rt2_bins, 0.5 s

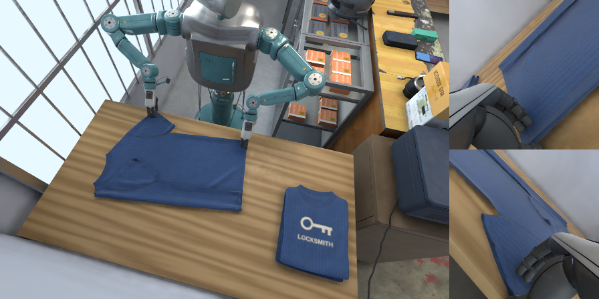R 433 -278 15, 6 1 -100, 99 12 6, 32, tips 14 20 125, 21 66 126, 4 66 125. L 496 228 16, 5 1 -100, -99 -12 -5, 28, tips 15 -24 124, 21 -66 125, 4 -67 125. Base. Camera 1130 238 1045, -48 -8 -87, -23 97 4

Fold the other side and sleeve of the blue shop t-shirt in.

0 133 129 128 128 128 128 217 128 128 128 128 122 128 128 122 128 133 129 127 128 128 128 223 128 124 128 128 133 128 128 134 128 128 128 128
